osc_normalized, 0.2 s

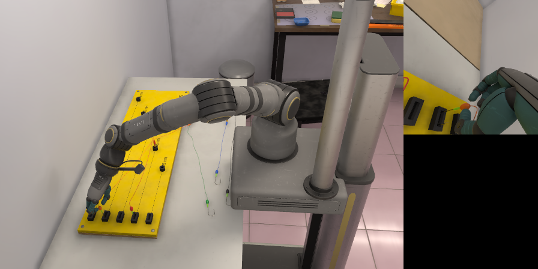R 543 207 79, 18 -9 -98, 43 90 0, 8, tips 14 25 91, 15 53 92, 5 37 63. Base. Camera 147 923 935, 10 -77 -63, -99 -10 -4

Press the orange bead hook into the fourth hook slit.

[0.007, 0.008, 0.000, 0.000, 0.000, 0.000, 0.98, 0.000, 0.025, 0.000, 0.000, -0.019, 0.000, 0.004, 0.000, -0.006, 0.000, 0.000, 0.000]
